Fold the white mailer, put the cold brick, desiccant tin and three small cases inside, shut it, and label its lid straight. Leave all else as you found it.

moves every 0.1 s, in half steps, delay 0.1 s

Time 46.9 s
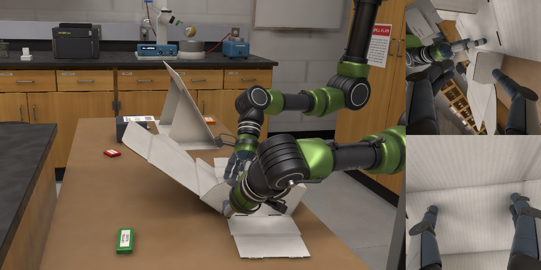C516 R524608500479598501493498600126t500424645i512574647m488575646e612551555 L522590458490534594451580466070t500544646i512457647m488457647e616550442

Rt500517506m500458507
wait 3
Rt500518506
L498502501
hold
Rm500457508
hold
hold
R504514503t500513502i500493500m500479503 L506490499504488491500
R506490506500496500500t500514500i500488500m500484501 L514478497507476480500
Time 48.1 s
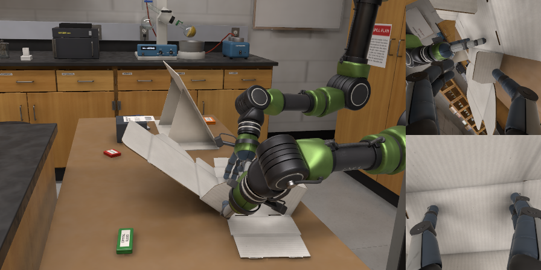C516 R524608500479598500493498600126t500425646i512574647m488575647e612551555 L522590458490534594451580466070t500544646i512457647m488457647e616550442

R515462515503484505500t500512500i500489500m500487500 L520464498514462467500
R527438524506472515500t500511500i500490500m500489500 L525454504521452459500
R543422536510454526500t500510499i500489499m500491499 L524452514525444454500
R556422547516442532500t500511499i500489499m500490499 L522460520527440450500
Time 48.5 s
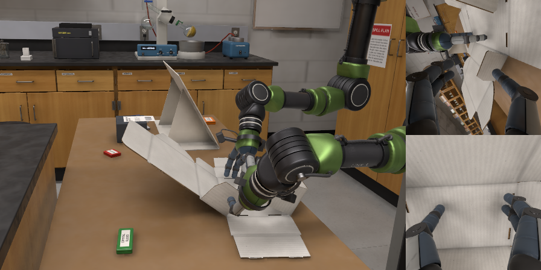C516 R526604502477597501486496599105t500438646i512561647m488560647e615552556 L523585457478530593470588464070t500544646i512457647m488457647e621551444

R562426554522436536500t500511500i500489500m500490500 L513470527526438449500
R562426557528434537500t500511500i500489500m500489500 L505480529526438449500
R562428562534434536500t500512500i500490500m500491500 L500488532527438450500
R562430566537436537500t500502500i500497500m500498500 L498496533527438450500
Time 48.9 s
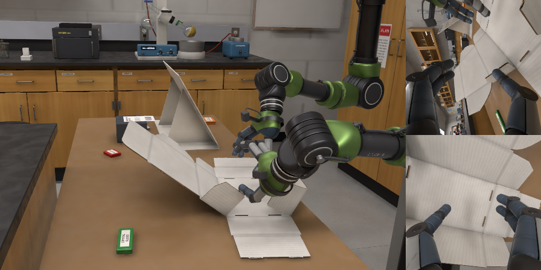C516 R535591510458591499456480588080t500451645i512548647m488548647e627551562 L526579461455527585508596474070t500544646i512457647m488457647e630551448

R564436570539436538500t500506500i500495500m500496500 L497502536527438450500
R563444572540436535500t500499500i500500501m500499500 L496508539526440449500
R564458570538434531500i500500501 L499514539526440449500
R562472566536432528500i500501500 L500518541524438448500
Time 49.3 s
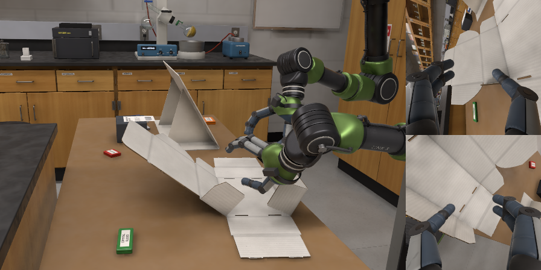C516 R544580521440580498435452560068t500458645i512542647m488543647e642548569 L524579466435531570541591497070t500544646i512457647m488457647e637551450

R558486559534430524500 L502524540524438448500
R554498552535428522500 L505524541521438447500
R549510543535426517500 L507526542521436447500
R544522537536428515500 L510526543519436448500
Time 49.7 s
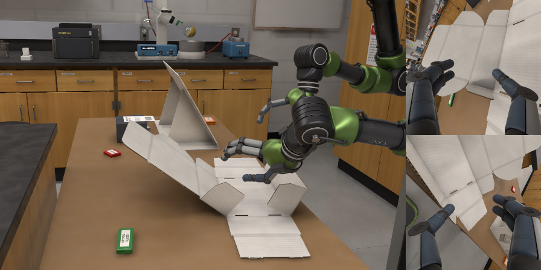C516 R553576531431571487428434521070t500456645i512543647m488543647e657542574 L524583473425544550561574527070t500544646i512457647m488457647e640551449

R535536531534434511500 L512528542519436448500
R525550525529444507500 L512526539517436449500
R509570511521462504500 L514528538517434449500
R495582498 L515528535517432452500
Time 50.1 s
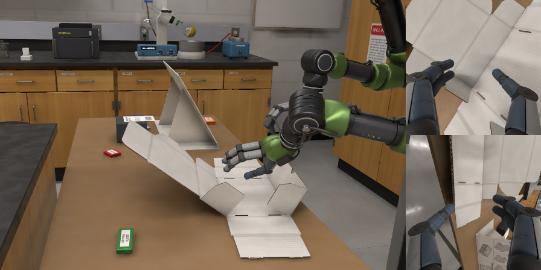C516 R560581536433570474433429480070t500456645i512543647m488543647e667537573 L525588479427562527564551557070t500544646i512457647m488457647e640551448

R481576490 L515528535517432452500
R473560488 L514528533518432454500
R476536490 L514528533518432454500
L513528532519432455500
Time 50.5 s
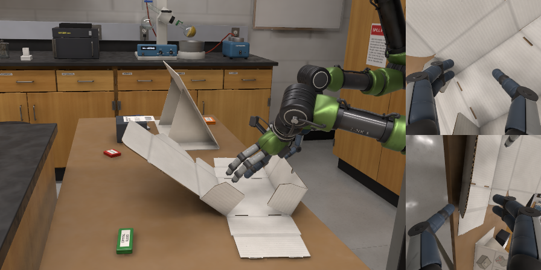C516 R557593535435571471436429471070t500456645i512543647m488543647e664539573 L528593484440579508548528583070t500544646i512457647m488457647e637551447

L511526533519430455500
L510524534518430458500
L508526530518436462500
L506530527515446469500
